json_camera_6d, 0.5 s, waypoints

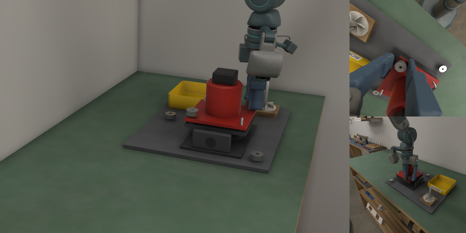R 183 -29 1205, -4 93 36, -1 36 -93, 34. Camera 488, 4 -93 -36
{"arm": {"position": [0.183, -0.029, 1.205], "rotation": [0.999, 0.040, 0.004, -0.011, 0.356, -0.934], "gripper": 0.034}}

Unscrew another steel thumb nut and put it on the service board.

{"arm": {"position": [0.186, -0.032, 1.210], "rotation": [0.960, -0.062, 0.275, 0.278, 0.355, -0.893], "gripper": 0.000}}
